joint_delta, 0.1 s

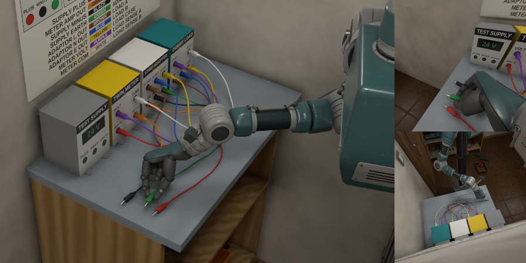R joints -5 31 -18 107 28 -45 48, 473 -119 33, 8 54 -84, 98 -22 -4, 0, tips 15 35 124, 16 56 126, 6 44 66, -9 41 58, -21 40 53. Torso joints 860. Base. Camera 216 921 1104, 12 -76 -63, -98 -20 6

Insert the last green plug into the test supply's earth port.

R534511529569542327579499t501509498i501492497m500500499r499501499l500501499 B500500500
